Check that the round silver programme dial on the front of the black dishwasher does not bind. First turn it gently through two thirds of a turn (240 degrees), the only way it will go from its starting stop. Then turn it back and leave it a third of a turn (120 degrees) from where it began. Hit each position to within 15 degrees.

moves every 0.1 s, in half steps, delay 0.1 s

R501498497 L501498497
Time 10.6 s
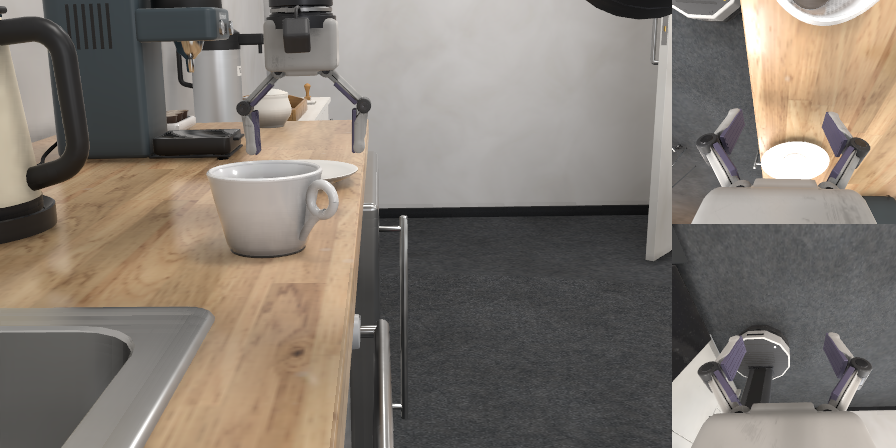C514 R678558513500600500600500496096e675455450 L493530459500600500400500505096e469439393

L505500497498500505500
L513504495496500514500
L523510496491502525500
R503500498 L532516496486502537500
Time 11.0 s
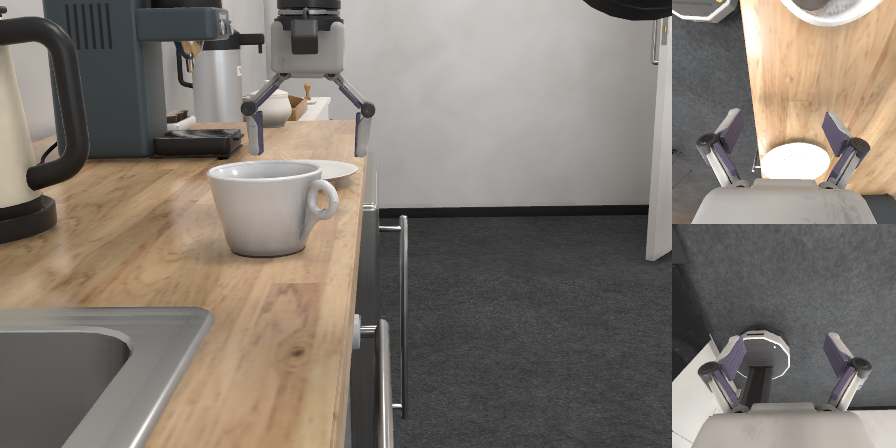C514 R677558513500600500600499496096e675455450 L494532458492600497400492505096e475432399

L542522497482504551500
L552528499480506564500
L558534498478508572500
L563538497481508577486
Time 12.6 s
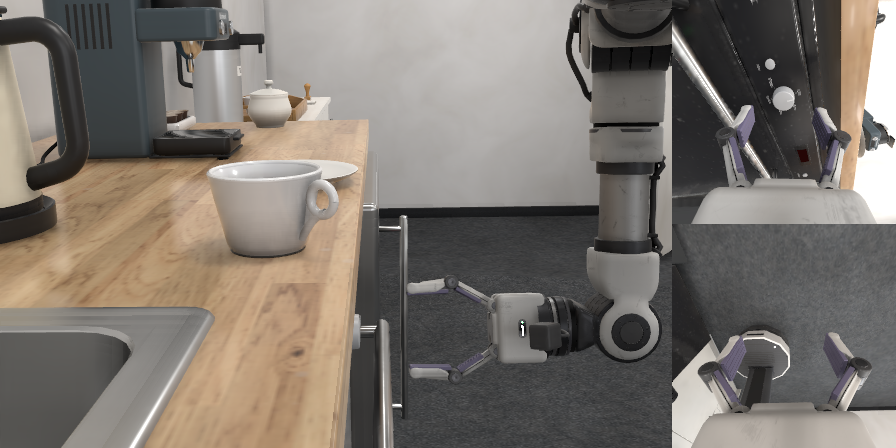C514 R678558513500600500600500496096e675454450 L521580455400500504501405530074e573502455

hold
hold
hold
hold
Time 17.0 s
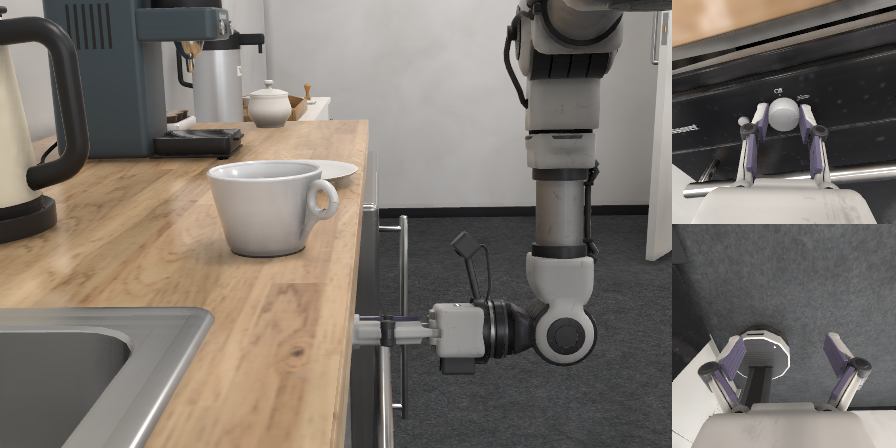C514 R678558513500600500600500496096e675454450 L505579458400500504504540592039e559501458

L500500496408502503500
L500500496408502503500
L500498496408500503500
L500498496408500503500
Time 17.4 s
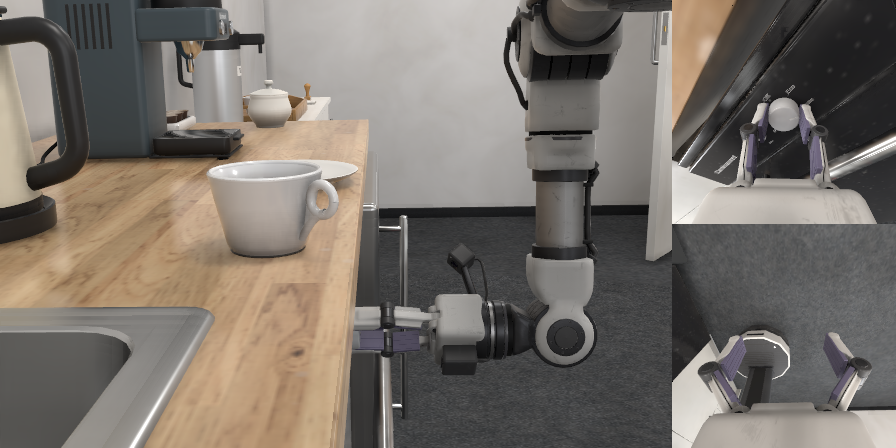C514 R678558513500600500600500496096e675454450 L505580459400500505502586552039e559501458

L500498496408500503500
L500498496408500503500
L499498494408500503500
R501498497 L499498494408500503500
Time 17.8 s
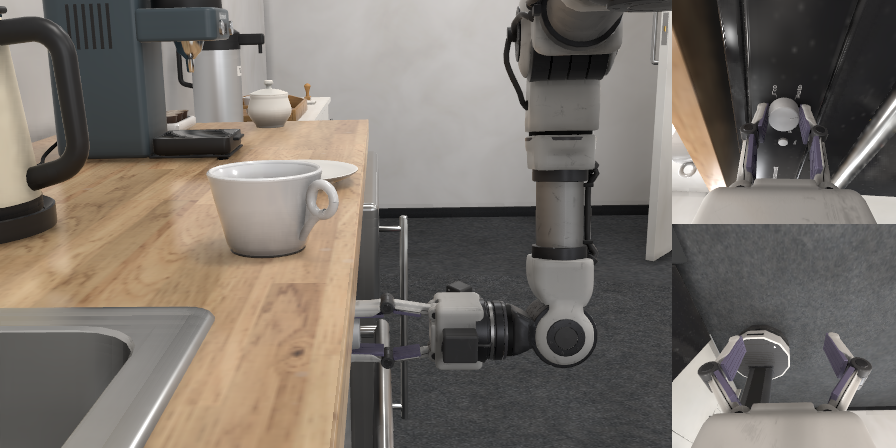C514 R678558513500600500600500496096e675454450 L505580459400500505500600492039e559501458

L499496494409498505500
L500496496409498505500
L500496496409498505500
L500496496416500505500
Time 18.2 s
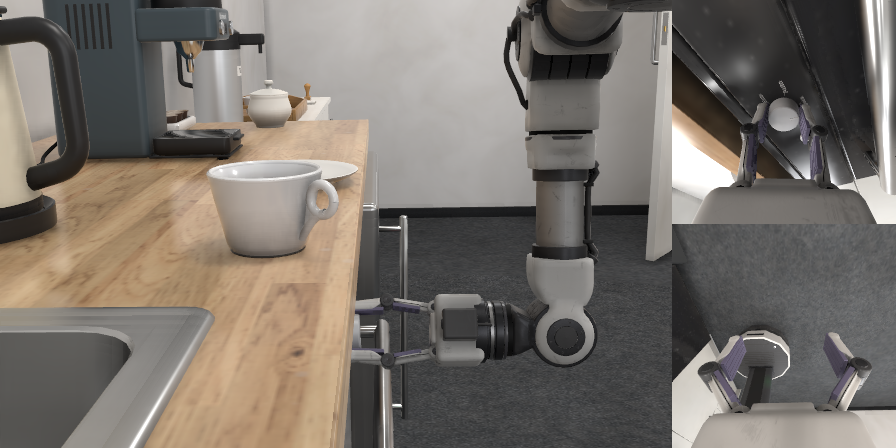C514 R678558513500600500600500496096e675454450 L505580459400501505497577436039e559501458

L500496496427500504500
L500496496440500503500
L500496496449500503500
L500496496461500503500
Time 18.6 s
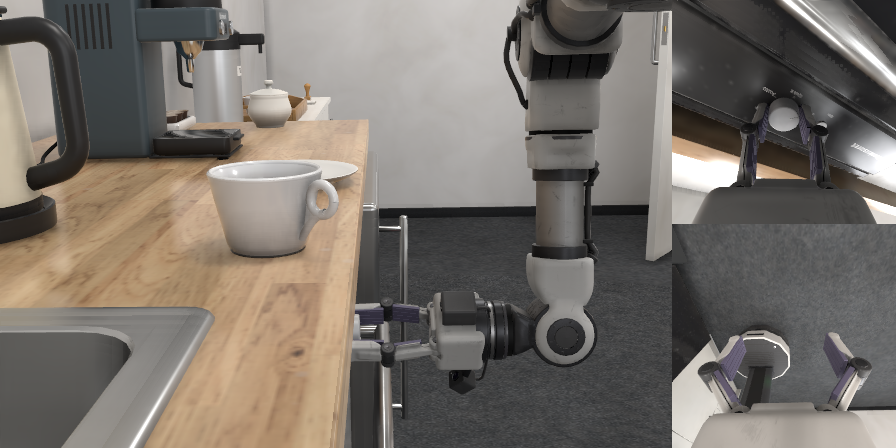C514 R678558513500600500600500496096e675454450 L505580458400501505496539408039e559501458

L500496496471500502500
hold
hold
hold
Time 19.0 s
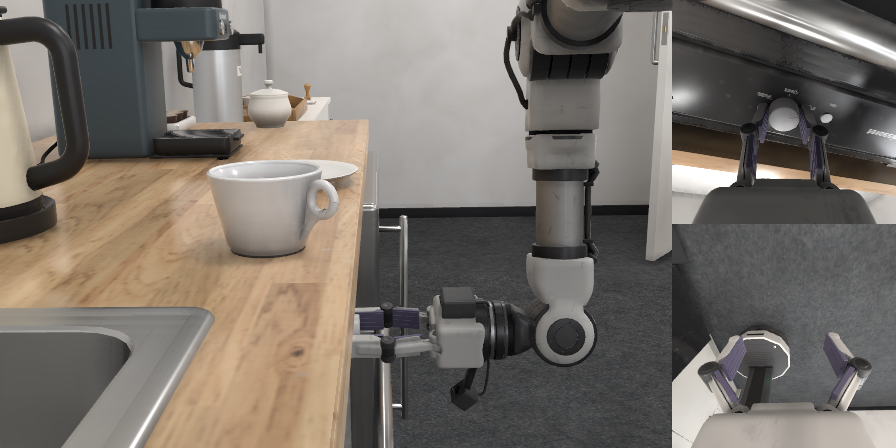C514 R678558513500600500600500496096e675454450 L505580458400501505496523403039e559501458

L500496496512500500500
L500496496523500501500
L500496496538500499500
L500496496550500500500
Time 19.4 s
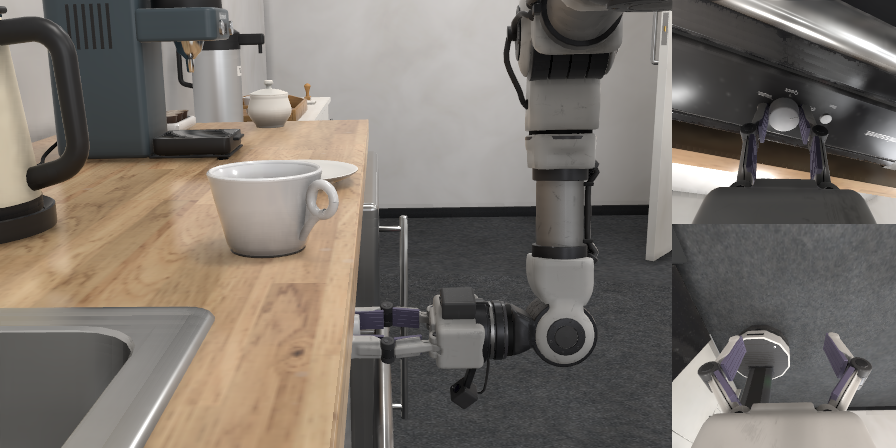C514 R678558513500600500600500496096e675454450 L505580458400501505496531405039e559501458

L500496496565498498500
L500496496577498498500
L500496496583498497500
L500496496585498496500
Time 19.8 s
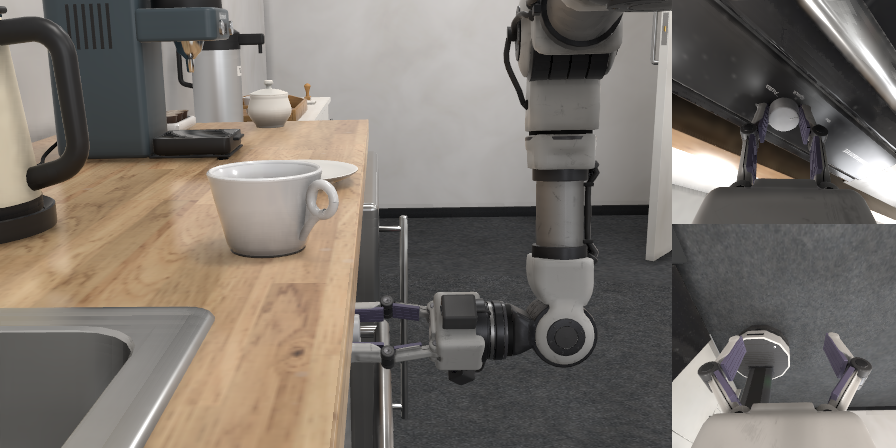C514 R678558513500600500600500496096e675454450 L505580459400500505497569427039e559501458

L500496496585498496500
L500496496587498495500
L499496494585498496500
L499496494584498495500
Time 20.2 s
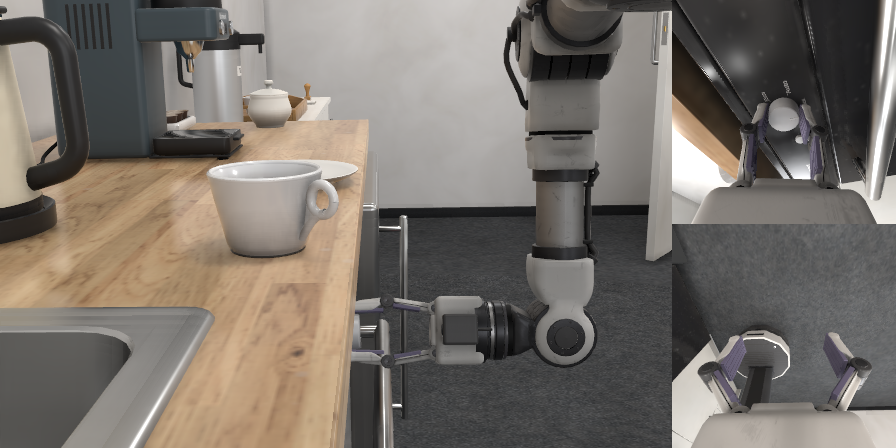C514 R678558513500600500600500496096e675454450 L505580459400500505499597474039e559501458

L499496494584498495500
L499498494584498495500
L499498494578496496500
L499498494568498494500
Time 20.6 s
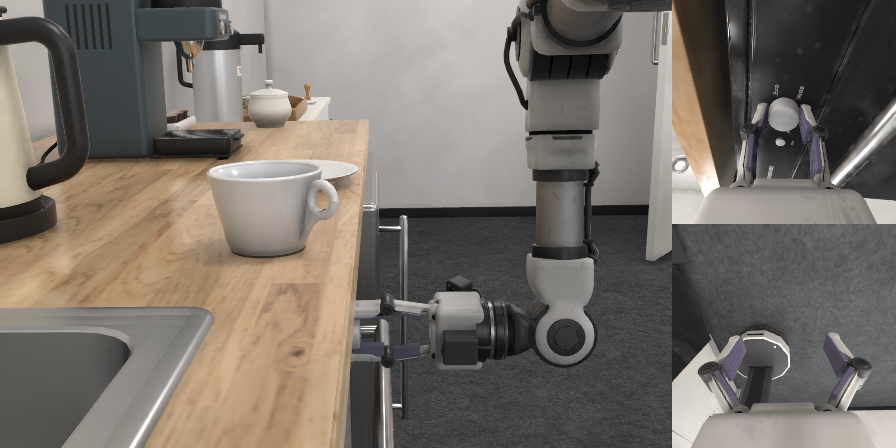C514 R678558513500600500600500496096e675454450 L505580459400500505501596528039e559501458

L499498494557498496500
L499498494548498496500
L500498496537498496500
L500498496529498498500
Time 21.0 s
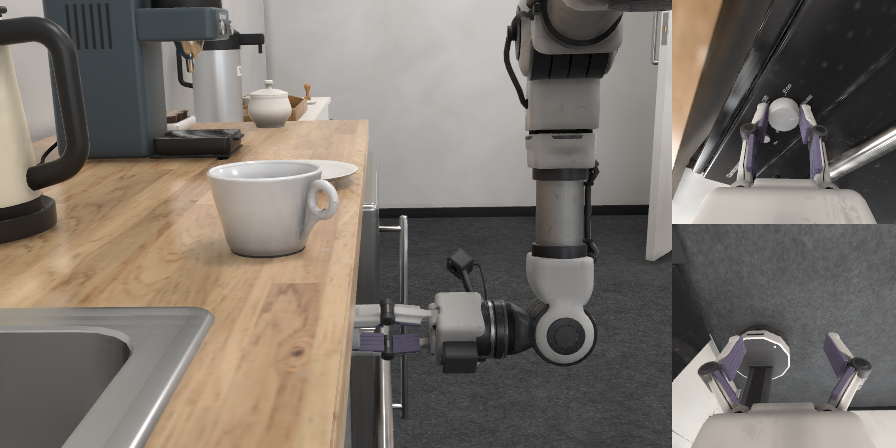C514 R678558513500600500600500496096e675454450 L505579459400501504503580560039e559500458

L499498494517500497500
hold
hold
hold
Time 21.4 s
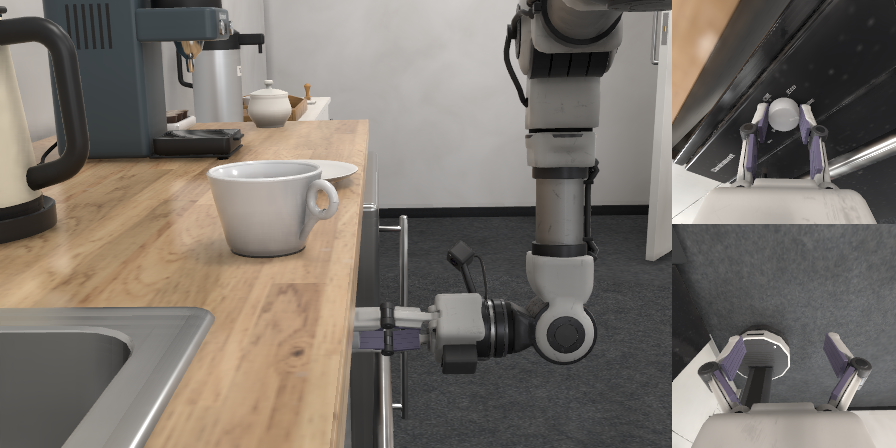C514 R678558513500600500600500496096e675454450 L505579459400501504503574567039e559500458

L501498497500500500500
hold
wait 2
L499498498502500499516
hold
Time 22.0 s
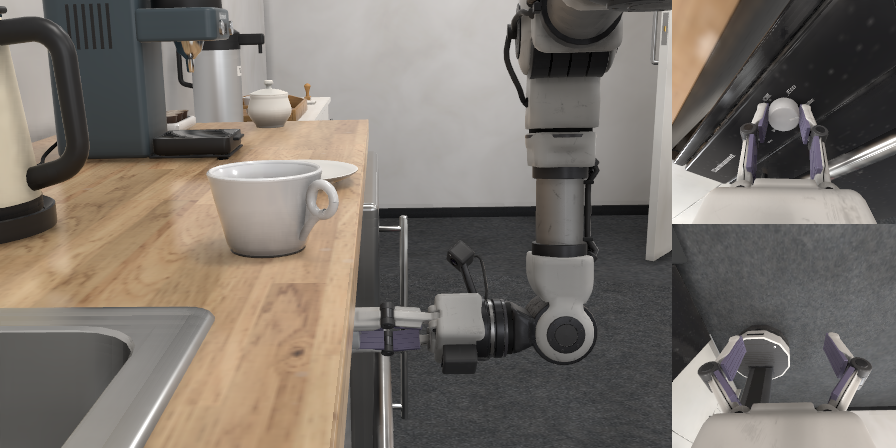C514 R678558513500600500600500496096e675454450 L505579459400501504503574567039e559500458

hold
L501498497
L501498497500500500512
L514498497
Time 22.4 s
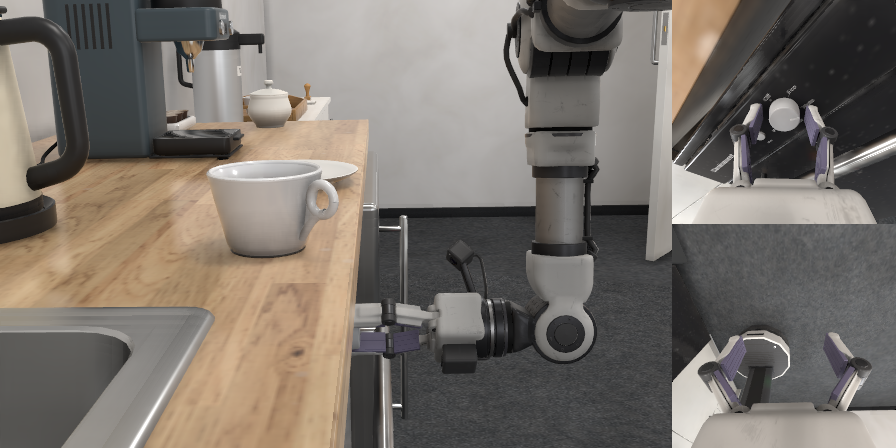C514 R678558513500600500600500496096e675454450 L505579458400501504504574567058e559500458

L531500494500500500521
L553500493
L570498493502500499518
L578498496
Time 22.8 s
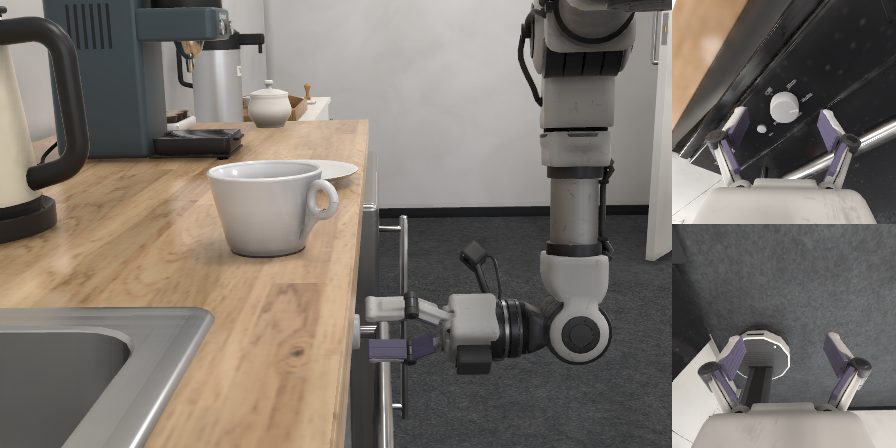C514 R678558513500600500600500496096e675454450 L512580458400501504504574567089e567500457

L573498496
L559498495
L544498496
L526498497
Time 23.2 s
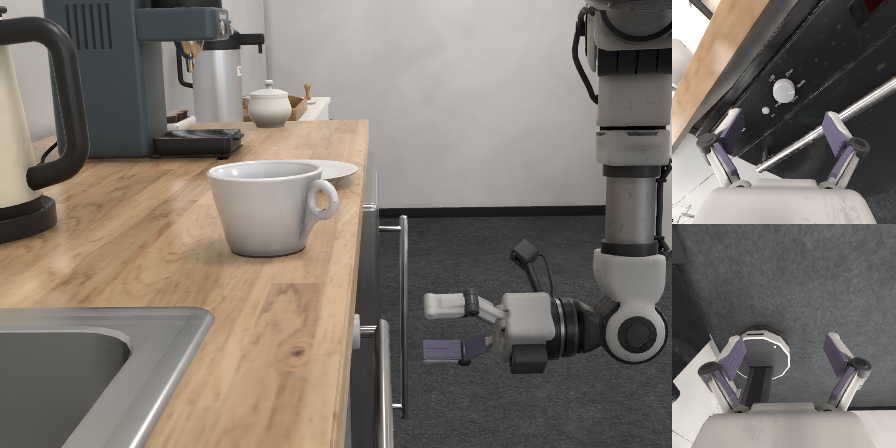C514 R678558513500600500600500496096e675454450 L525579457400502505504574567096e578500454

hold
hold
hold
hold
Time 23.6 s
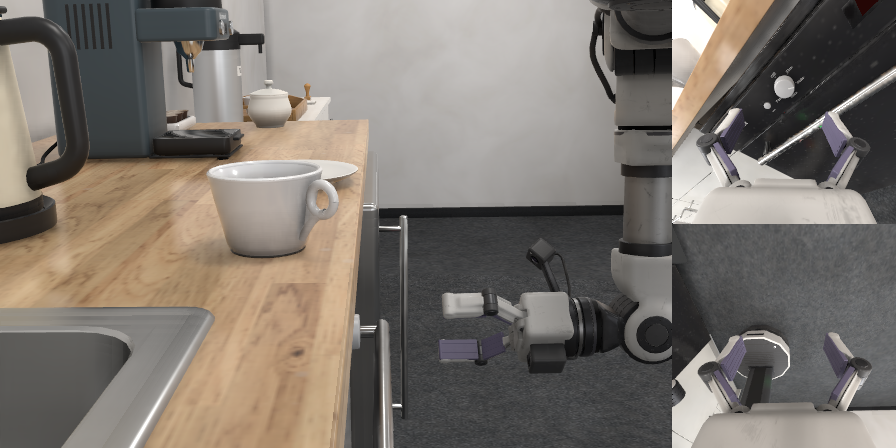C514 R678558513500600500600500496096e675454450 L528579457400502504504574567096e579500453

hold
hold
hold
hold
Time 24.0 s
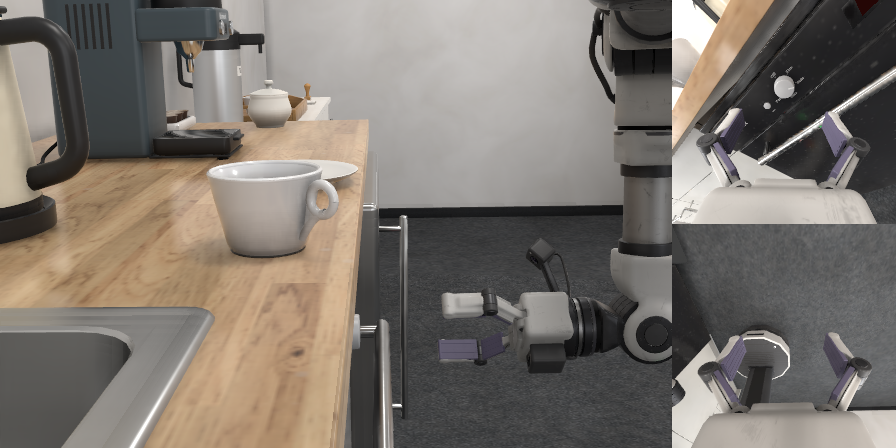C514 R678558513500600500600500496096e675454450 L528579457400502504504574567096e579500453

hold
hold
hold
hold
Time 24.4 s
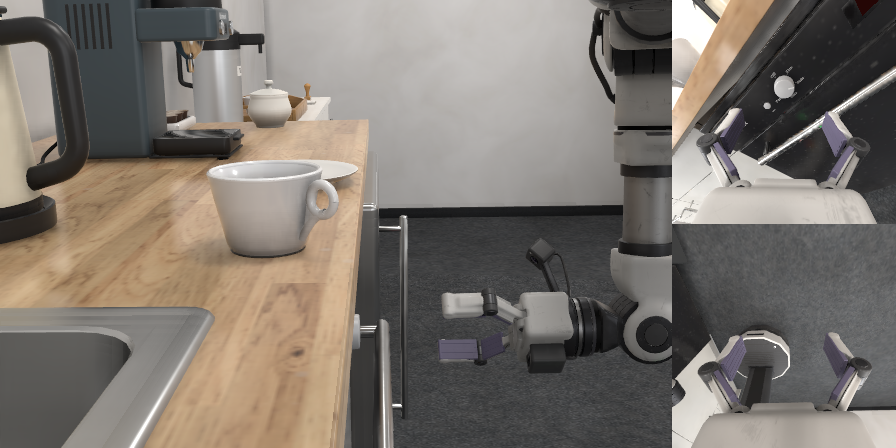C514 R678558513500600500600500496096e675454450 L527579457400502504504574567096e579500453

done
